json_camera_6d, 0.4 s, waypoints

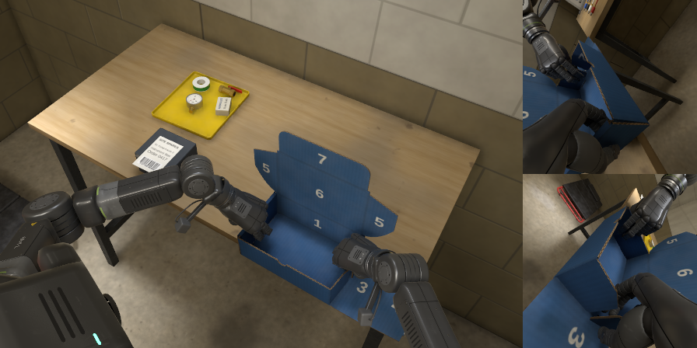R 204 207 1085, 24 33 91, -81 -45 38, 17, tips 13 29 124, 23 62 125, 6 62 124, -10 42 58, -22 41 52. L -21 131 1157, 15 35 93, -85 -43 30, 4, tips 15 -41 123, 23 -60 123, 5 -60 124, -11 -44 55, -22 -42 51. Base. Camera 1870, 0 -64 -77
{"right": {"position": [0.204, 0.207, 1.085], "rotation": [-0.533, 0.830, -0.164, -0.811, -0.447, 0.377], "gripper": 0.017, "thumb": [0.013, 0.029, 0.124], "index": [0.023, 0.062, 0.125], "middle": [0.006, 0.062, 0.124], "ring": [-0.010, 0.042, 0.058], "little": [-0.022, 0.041, 0.052]}, "left": {"position": [-0.021, 0.131, 1.157], "rotation": [-0.505, 0.832, -0.229, -0.850, -0.432, 0.302], "gripper": 0.004, "thumb": [0.015, -0.041, 0.123], "index": [0.023, -0.060, 0.123], "middle": [0.005, -0.060, 0.124], "ring": [-0.011, -0.044, 0.055], "little": [-0.022, -0.042, 0.051]}, "base": [0.000, 0.000, 0.000]}

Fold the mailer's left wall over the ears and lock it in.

{"right": {"position": [0.204, 0.206, 1.086], "rotation": [-0.534, 0.829, -0.164, -0.811, -0.447, 0.377], "gripper": 0.053, "thumb": [0.015, 0.012, 0.124], "index": [0.023, 0.081, 0.125], "middle": [0.006, 0.081, 0.125], "ring": [-0.010, 0.039, 0.065], "little": [-0.022, 0.039, 0.058]}, "left": {"position": [-0.025, 0.144, 1.169], "rotation": [-0.510, 0.824, -0.247, -0.850, -0.437, 0.295], "gripper": 0.000, "thumb": [0.020, -0.072, 0.107], "index": [0.022, -0.052, 0.120], "middle": [0.005, -0.045, 0.117], "ring": [-0.011, -0.042, 0.057], "little": [-0.022, -0.042, 0.051]}, "base": [0.000, 0.000, 0.000]}
